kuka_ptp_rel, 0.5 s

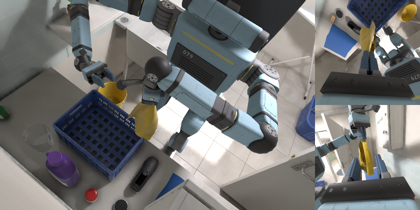R joints 102 67 -117 115 45 49 -136, 531 -240 1373, 17 93 34, 98 -18 0, 40. L joints 106 10 -80 86 -75 104 -158, 540 -39 1447, 0 0 -100, -85 -53 0, 2. Torso joints 486. Camera 935 116 2107, -52 -15 -84, -56 80 20

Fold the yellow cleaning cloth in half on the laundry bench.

L: GRIP(0.0)
